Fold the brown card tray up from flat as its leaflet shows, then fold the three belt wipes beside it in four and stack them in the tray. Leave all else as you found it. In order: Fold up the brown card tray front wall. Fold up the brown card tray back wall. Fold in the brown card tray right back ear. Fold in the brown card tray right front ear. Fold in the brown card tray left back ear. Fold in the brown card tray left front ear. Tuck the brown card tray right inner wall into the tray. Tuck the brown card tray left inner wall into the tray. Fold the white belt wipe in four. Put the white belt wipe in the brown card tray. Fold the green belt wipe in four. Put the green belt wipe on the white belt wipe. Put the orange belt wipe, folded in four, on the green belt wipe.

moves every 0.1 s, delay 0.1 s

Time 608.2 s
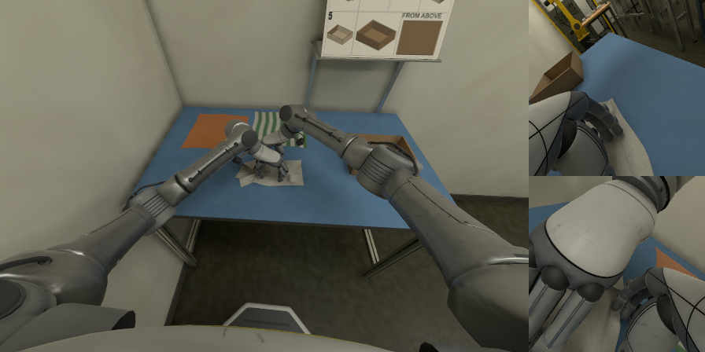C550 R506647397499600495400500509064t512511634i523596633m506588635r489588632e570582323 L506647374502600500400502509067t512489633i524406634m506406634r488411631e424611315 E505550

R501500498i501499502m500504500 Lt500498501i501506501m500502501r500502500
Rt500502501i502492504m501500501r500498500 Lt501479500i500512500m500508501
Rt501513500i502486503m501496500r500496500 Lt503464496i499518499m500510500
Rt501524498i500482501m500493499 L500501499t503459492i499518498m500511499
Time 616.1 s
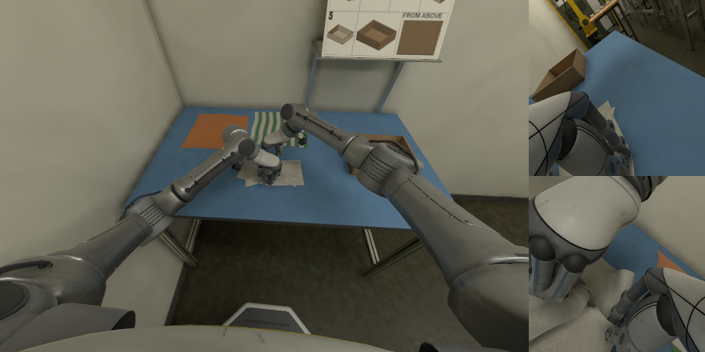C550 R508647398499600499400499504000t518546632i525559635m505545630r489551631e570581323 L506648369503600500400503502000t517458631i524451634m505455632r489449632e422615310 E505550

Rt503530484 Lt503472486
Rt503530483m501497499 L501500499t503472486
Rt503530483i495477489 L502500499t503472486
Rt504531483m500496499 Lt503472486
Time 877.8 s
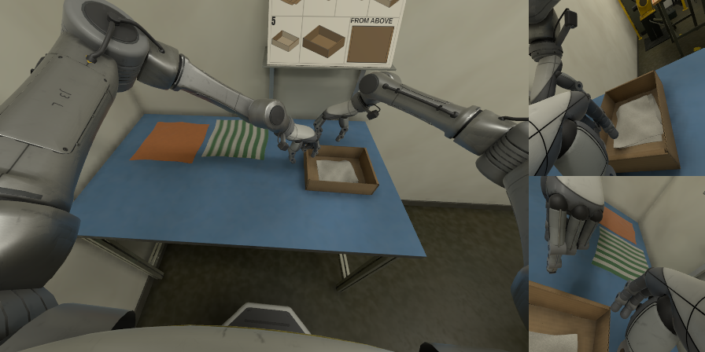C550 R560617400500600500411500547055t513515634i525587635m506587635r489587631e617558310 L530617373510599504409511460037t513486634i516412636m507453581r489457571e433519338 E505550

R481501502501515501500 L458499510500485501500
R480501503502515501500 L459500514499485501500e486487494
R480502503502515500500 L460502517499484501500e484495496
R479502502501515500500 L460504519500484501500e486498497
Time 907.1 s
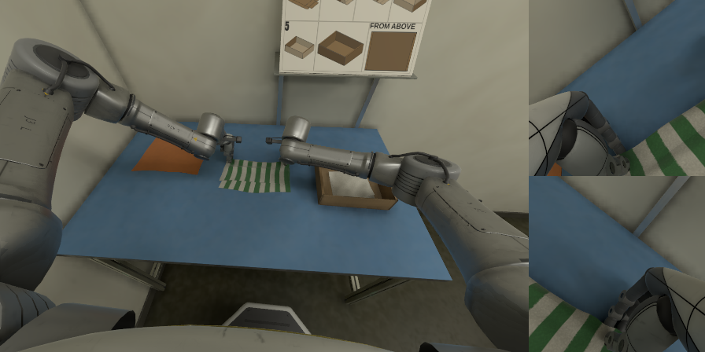C550 R523646395499599486508514599021t515531633i526567635m506570636r489572633e589583318 L464646399499599487491487401009t516468633i517433635m507453576r489456567e408537335 E505550

R501497501t499496500i499510500r500505499 L501497501t499505500i499492500m500500502r500501503
R501496501r500501499 L501496501m500500502r500501502
R501494501i500501500m500501500 L501494501i500501500
R501492500i500499500e498493504 L500492500
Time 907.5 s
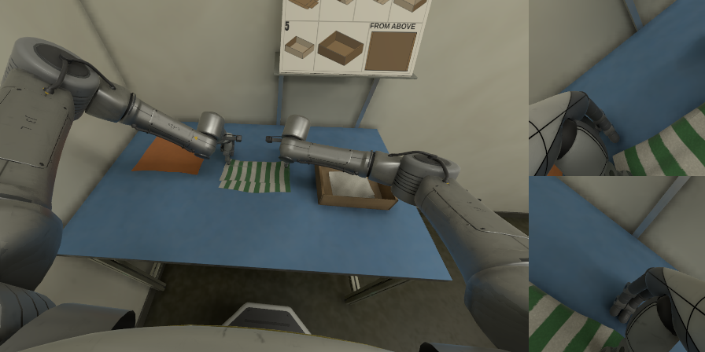C550 R523645396499599486508514599041t514523634i524580635m507579635r489579631e589582318 L464645400499599487491487401025t514477634i516420635m507453579r489457571e409536335 E505550

R500491498 L500491499
R500491496 L500491496i500501500
R500491494501500500500 L500491493
R499491489503500500500 L501492488503500500500
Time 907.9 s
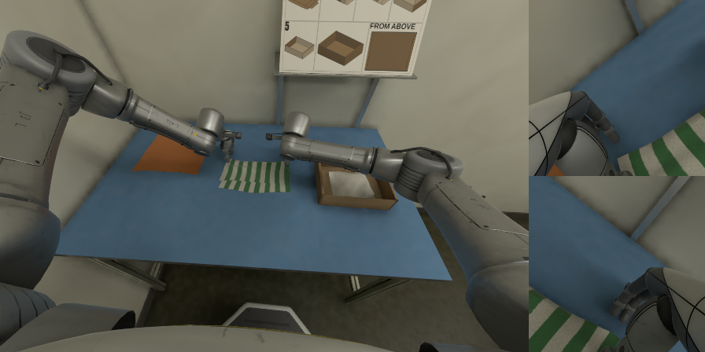C550 R523642396499599487508513599040t514523634i524579635m506579635r489579631e590580318 L464642400499599487491487401024t514477634i516421635m507453580r489457571e408533334 E505550

R497493484506500499500 L501493485506500500500
R496496482509500499500 L502496482509500500500
R496499482510500499500 L502499481510500499500
R496501482510500499500 L503501482510500499500
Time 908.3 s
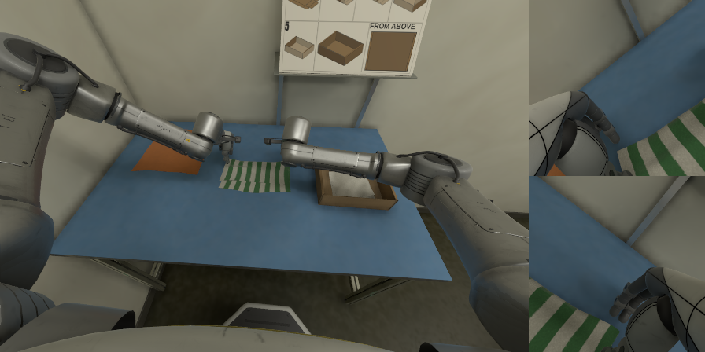C550 R522640390500600497509503600040t514523634i524579635m506579635r489579631e595583315 L464640394499600497491497400024t514477634i516421635m507453580r489457571e399537331 E505550

R496502482510500499500 L503501482511500499500
R496501482511500499500 L503501482511500499500e489517495
R496502482510500500500e501509495 L503501481510500498500e491516495
R496504482509500500500e503511493 L503504482509500499500
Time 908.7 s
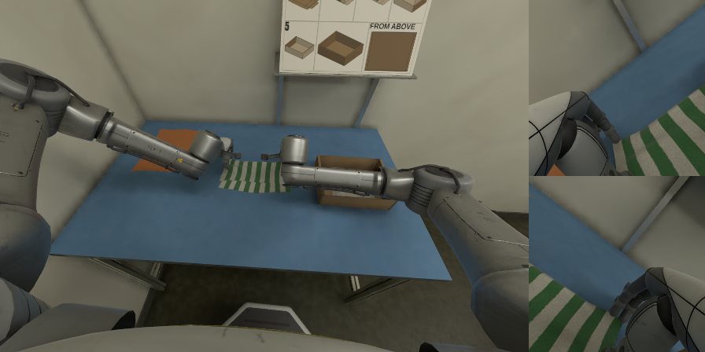C550 R520640383501599513509487599040t514523634i524579635m506579635r489579631e598589311 L465640388500599513492513401024t514477634i516421635m507453580r489457571e394544329 E505550

R497507484507500500500 L502507484507500499500
R498508489 L501508489
R499507494 L500507493
R500504497 L500504497
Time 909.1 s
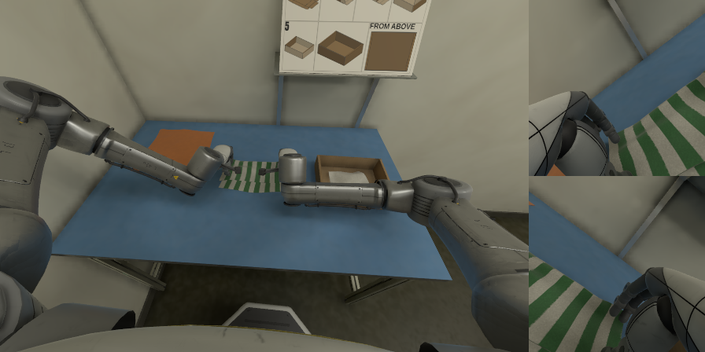C550 R518643378501598521509479597040t514523634i524579635m506579635r489579631e598593309 L466642383502598521492521403024t514477634i516421635m507453580r489457571e392549328 E505550

hold
hold
L501499498
R501501499 L501501499
R501503499 L500504499
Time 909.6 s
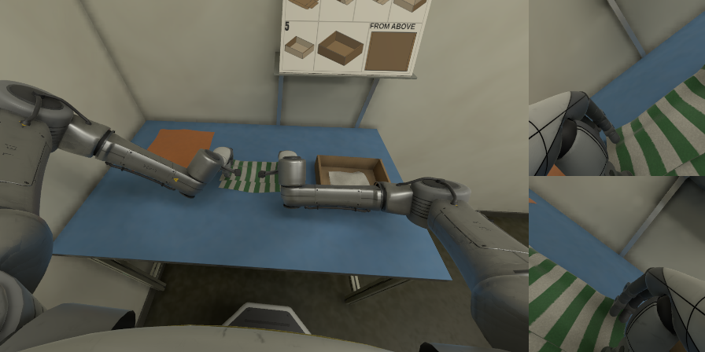C550 R518644378501598521509479597040t514523634i524579635m506579635r489579631e598593309 L466644382502598520492520402024t514477634i516421635m507453580r489457571e392549328 E505550

R501504499 L500504499
R500503499 L500503499
hold
R500501499
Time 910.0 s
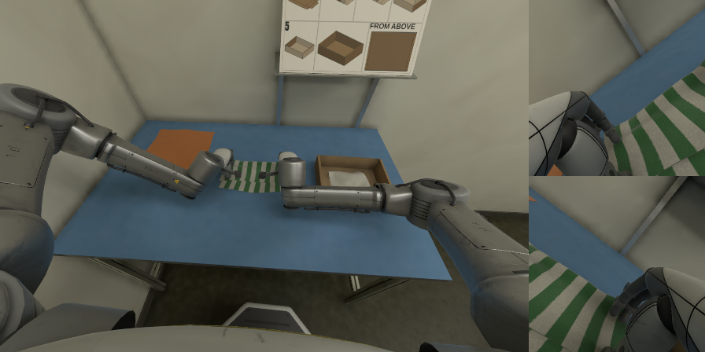C550 R518645378502598521509479597040t514523634i524579635m506579635r489579631e598594308 L466645382502598520492520402024t514477634i516421635m507453580r489457571e392551328 E505550

hold
hold
R500501498 L501501498t500500501
R501501496 L501501496
R501501494t500499501 L501500494
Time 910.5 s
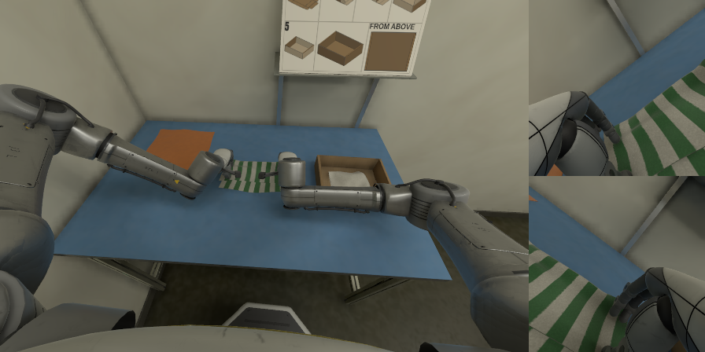C550 R519645378501598521509479597038t514525634i524579635m506579635r489579631e598594308 L466645382502598520492520402022t514475634i516421635m507453580r489457571e392551328 E505550

R500501492t499497501 L501500493
R500500491 L501501491t499504500
R501500490t499494501 L501500490
R501500490t499493501 L501500490t499505500e502501501
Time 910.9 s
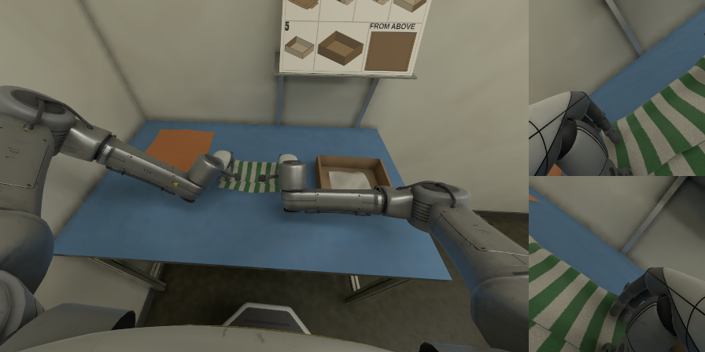C550 R518645375501598521509479597036t515526634i524579635m506579635r489579631e599595307 L466645379502598520492520402021t514475634i516421635m507453580r489457571e391551327 E505550

R501501490t499493501 L501500491t499505500e502501501
R501501491t499493500 L501500491t499505501e500501500
R500501491t499493500 L500500492t499505501e500501500
R500501492t499493500 L500500494
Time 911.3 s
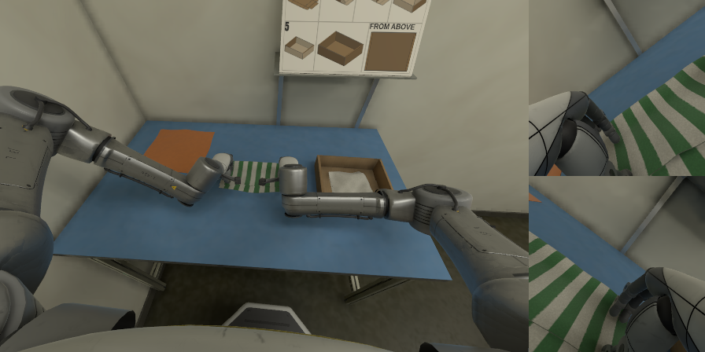C550 R518645371501598521509479597038t514524634i524579635m506579635r489579631e600596306 L466645376502598520492520402023t514476634i516421635m507453580r489457571e391551327 E505550

R500501494t499493501 L501501495
L501501496
Lt499506500
Rt499493501
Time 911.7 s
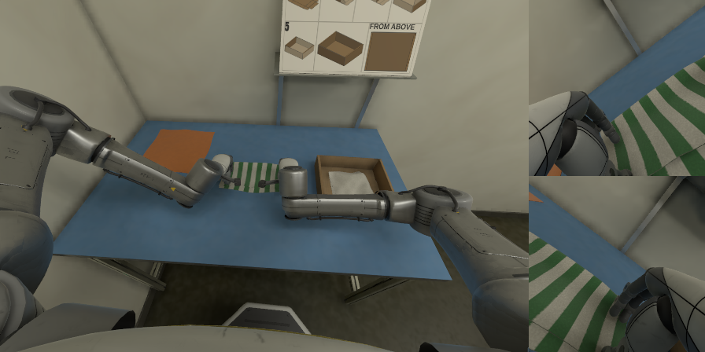C550 R518645370501598521509479597039t514523634i524579635m506579635r489579631e600596306 L466645375502598520492520402023t514476634i516421635m507453580r489457571e391551327 E505550

hold
Rt498491500i500502500m500502500r500502500 Lt499508501i500498500
R501501497t498488500i500504500m500504500r500504500 L501501497t498509501
R500501496t498488500m500503500 L501500495
R500501496t498489500 L500500495
R500500497 L500499497t499508500
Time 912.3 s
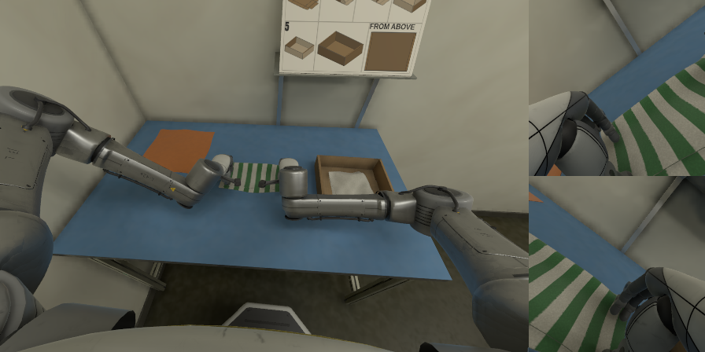C550 R518645370501598521509479597047t513519634i525582635m507582635r489583631e600596306 L466645374502598520492520402027t514479634i516419635m507453580r489457571e391551327 E505550

R501497497 L500496498t499507500
R501493498 L500493499
R502488500t499497500e502491505 L500487499t500501500
R502483502500499499500t501505500 L499483498501502500500t501495500
